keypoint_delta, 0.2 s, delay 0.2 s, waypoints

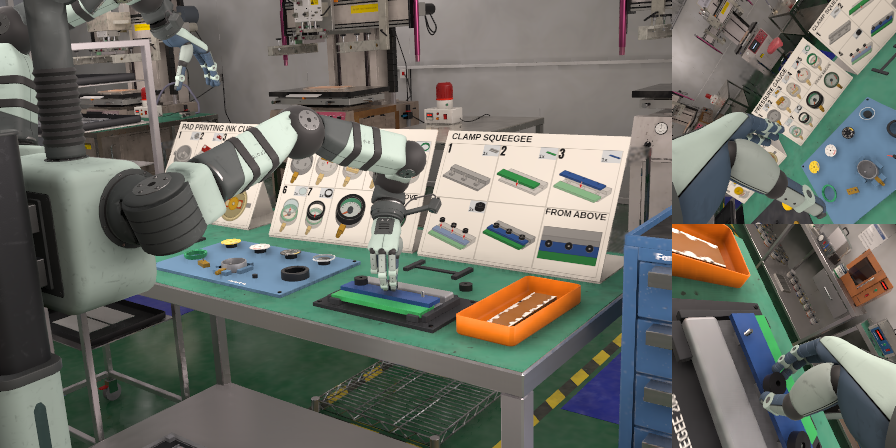R 75 448 1362, 0 100 0, -27 0 -96, 24, tips 13 20 104, 20 56 106, 6 58 105, -9 34 55. L -289 79 1608, 0 100 0, -64 0 -77, 81, tips 13 10 103, 18 -89 104, 3 -89 105, -11 -90 102. Base. Camera 1298, -1 24 97, 100 6 0

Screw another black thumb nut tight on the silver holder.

R500500499498501481501500520t501510498i499493498m499494498r500499500 L500500499501500501501500501 B500500500
